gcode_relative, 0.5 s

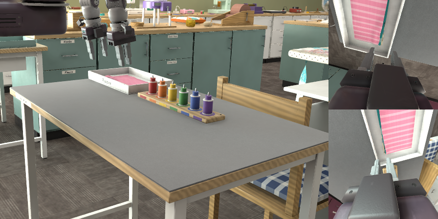R 475 81 114, 16 -1 -99, 99 -2 16, 20. L 478 294 111, 17 -1 -99, -99 2 -17, 49. Base. Camera -353 -1255 378, 58 76 -28, 80 -60 3

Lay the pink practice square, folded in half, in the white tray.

T1 G91 G1 X-66.0 Y2.8 Z48.0 A0.0 B6.1 C0.0 S91.6
T2 G91 G1 X-66.4 Y2.9 Z48.6 A0.2 B6.0 C0.0 S87.6
